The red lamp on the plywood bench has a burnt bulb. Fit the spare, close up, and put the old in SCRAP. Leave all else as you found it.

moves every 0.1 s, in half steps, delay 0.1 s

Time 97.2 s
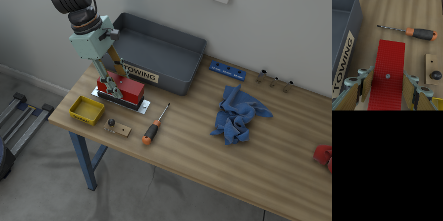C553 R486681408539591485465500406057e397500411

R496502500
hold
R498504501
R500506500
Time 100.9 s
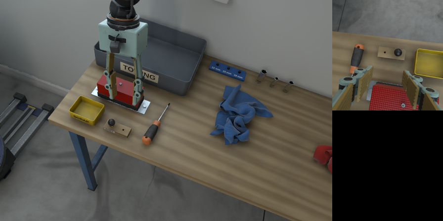C553 R491672390501596472409512540070e405509405

R512504465513590504500
R511502463514588506500
R512504462515588508500
R512504462518588509500
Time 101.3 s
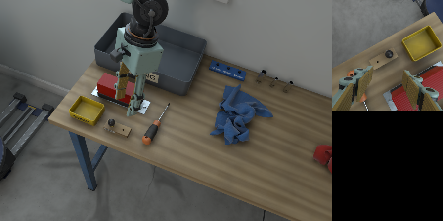C553 R493672384486598484446506584070e413518393

R512502462519588511500
R511502463520586512500
R512504462523586515500
R512504462526586516500
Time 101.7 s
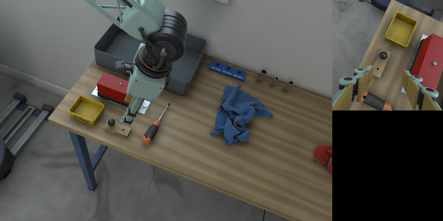C553 R496672376475596512516492598070e418528377

R513504460530586519500
R513504460532584520500
R515504459535582520500
R513502460539580523500
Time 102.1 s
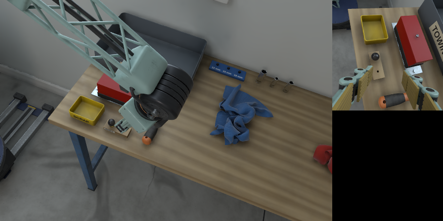C553 R499672369478589539566484574070e419537356

R514502457543580523500
R514504457546578524500
R511502459547568521500
R512502465542558517500
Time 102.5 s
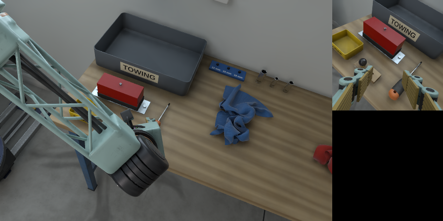C553 R502673360498569572598488513070e415544335

R509504473533542512500
R504502482521526507500
R503502492511512504500
R499502498504504500500
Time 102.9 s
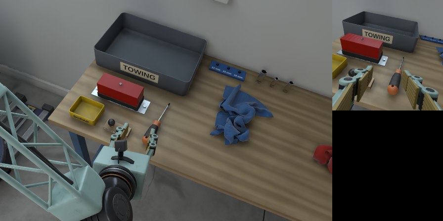C553 R505673354517552584598500480070e412550323

hold
R498502501
hold
hold
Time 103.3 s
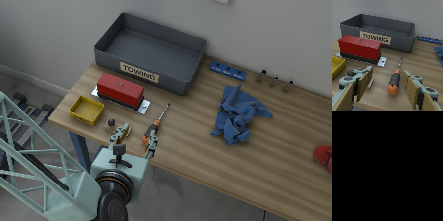C553 R505673354518550585598500479070e412550322

R515526521520508495478
R531550543539516489500
R540572549549522486500
R538564548547526483500
